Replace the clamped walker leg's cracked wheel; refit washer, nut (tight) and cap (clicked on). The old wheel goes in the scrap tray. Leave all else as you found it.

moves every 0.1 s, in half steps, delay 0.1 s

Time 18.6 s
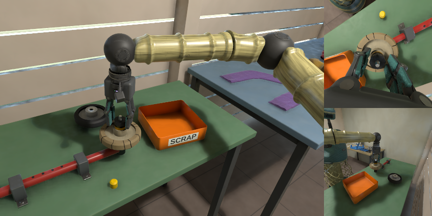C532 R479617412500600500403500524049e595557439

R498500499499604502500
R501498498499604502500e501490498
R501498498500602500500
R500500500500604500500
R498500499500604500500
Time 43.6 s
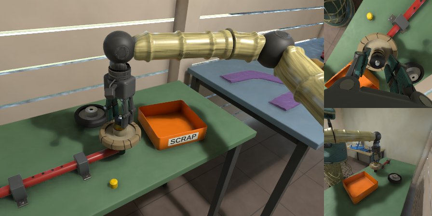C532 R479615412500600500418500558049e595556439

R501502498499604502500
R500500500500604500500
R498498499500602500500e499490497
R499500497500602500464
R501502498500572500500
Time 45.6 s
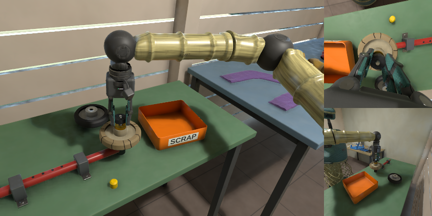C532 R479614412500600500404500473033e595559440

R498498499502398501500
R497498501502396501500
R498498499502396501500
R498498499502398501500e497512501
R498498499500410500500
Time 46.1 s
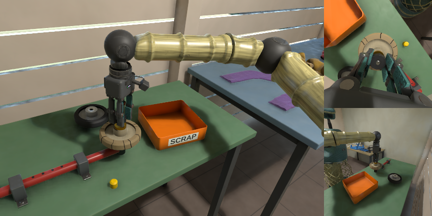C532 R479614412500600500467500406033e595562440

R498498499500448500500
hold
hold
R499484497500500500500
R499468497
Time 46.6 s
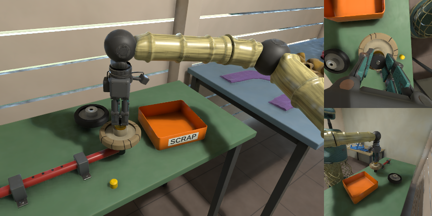C532 R479614413500600500508500400033e595564440

R502452496500508500500
R509446493500516500500
R530458486500528500500
R552480481500542500500
R569508475500560500500e557506515
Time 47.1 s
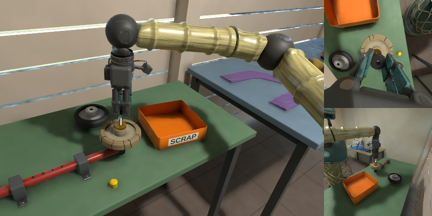C532 R482603411500600500497500400033e597558440

R579532468498576499500
R576552469498586499500
R566562473498588499500
R555572478498590499500e545524511
R547580481498590499500e539532510
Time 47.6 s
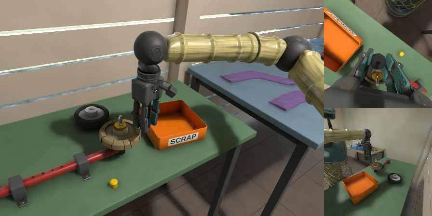C532 R501612404500600500433500425033e613561444

R539588484498590499500
R531592487500590500500
R522596490500582500500
R514594493499570502500e505540504
R508576497499550502500
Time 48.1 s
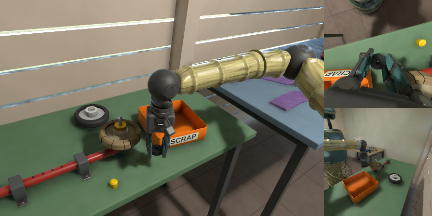C532 R511636400500600500400500498033e620568446

R505558498500530500500
R501536498500514500500
R499522497
hold
hold
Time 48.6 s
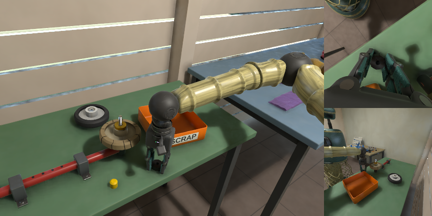C532 R512650399500600500403500524033e620574446

hold
R500506500500498500519
hold
hold
hold
R501490498
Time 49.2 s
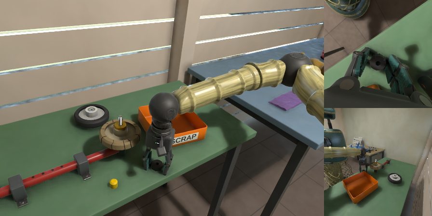C532 R512651399500600500403500524052e620575446

R499476497
R498454499501510503500
R496432500505526509500
R492412503507546514504e522468499
R485400505507562520500e520472498
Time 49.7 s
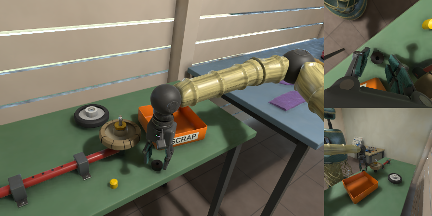C532 R512642399497600501405497532053e622571446

R475400509504574526500
R467406512502580531500
R460412513500582535503
R454418517495580537500
R444426520492578540500e490488498
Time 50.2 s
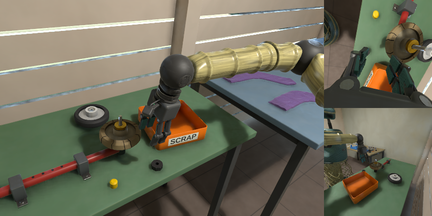C532 R504617402477596514450476583059e625562445

R435436525488578543500
R427452528485572541503
R423466528484564539500
R428490526484554537500
R439518522486544533500
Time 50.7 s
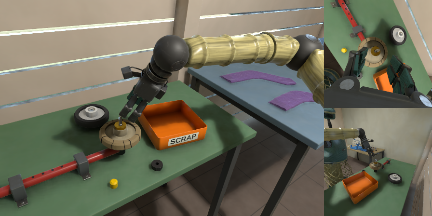C532 R487601409458587526524483596062e619559444

R458538517489534526500
R476550510491524520500
R490546502495514513503e496536505
R498532499498506506500e497526503
R501518498
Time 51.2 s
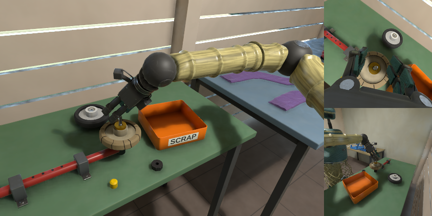C532 R477610414448579532553500585066e615565445

hold
hold
hold
hold
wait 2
R500508500500500500485
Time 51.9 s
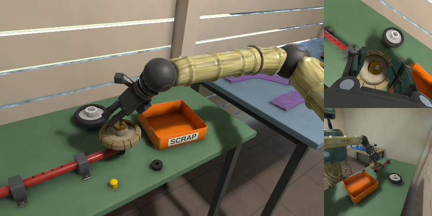C532 R477612413448579532553500585066e615567445

R499518502500500500478
R501522503
R502520501
R501516498
R501512498
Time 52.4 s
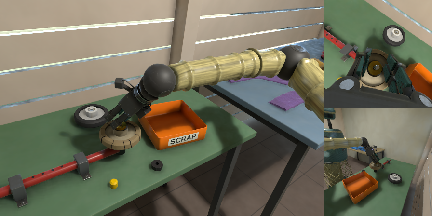C532 R477617414448579532553500585044e615568445

R500508500
hold
hold
R498504499500500500490
R498504499500500500490
R500504500500500500490
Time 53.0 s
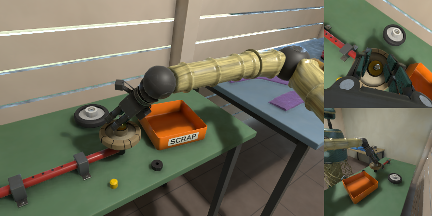C532 R477618414448579532553500585043e615569445

R497504497500500500490
R499504497500500500490
R499504497500500500490
R499504497498500499490
hold
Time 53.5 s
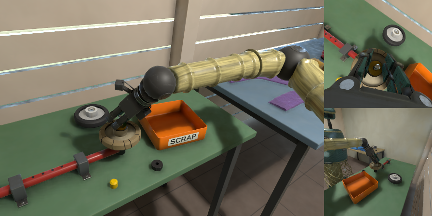C532 R477617414448579533553500585035e615569445

hold
R499490497
R499474497500500500500
R500454500
R501440498
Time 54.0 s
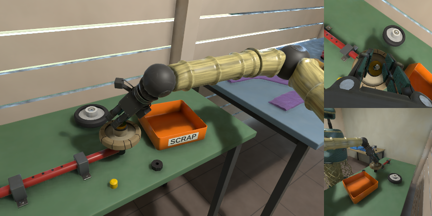C532 R477615414448579533553500585035e615568445

R504432495
R507430488e503478497
R522426468
R536428450500498500500
R545452439
